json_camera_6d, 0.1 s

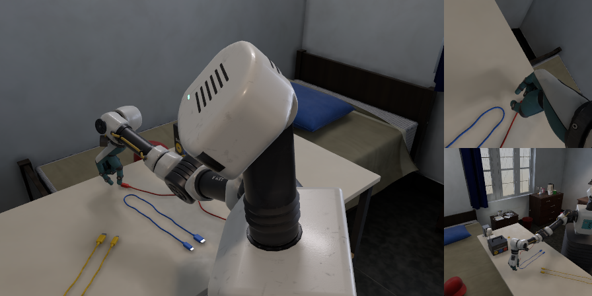R -342 106 1246, 21 92 35, -92 6 39, 7, tips 16 31 123, 15 63 124, 6 43 74, -10 40 66, -21 39 59. Base. Camera 767, -1 -86 -51
{"arm": {"position": [-0.342, 0.106, 1.246], "rotation": [-0.338, 0.399, -0.852, -0.918, 0.059, 0.392], "gripper": 0.007, "thumb": [0.016, 0.031, 0.123], "index": [0.015, 0.063, 0.124], "middle": [0.006, 0.043, 0.074], "ring": [-0.010, 0.040, 0.066], "little": [-0.021, 0.039, 0.059]}, "base": [0.000, 0.000, 0.000]}

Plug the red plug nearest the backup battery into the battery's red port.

{"arm": {"position": [-0.328, 0.110, 1.254], "rotation": [-0.018, 0.462, -0.887, -0.983, 0.155, 0.101], "gripper": 0.016, "thumb": [0.015, 0.024, 0.124], "index": [0.015, 0.069, 0.125], "middle": [0.006, 0.043, 0.075], "ring": [-0.010, 0.040, 0.066], "little": [-0.022, 0.039, 0.060]}, "base": [0.000, 0.000, 0.000]}
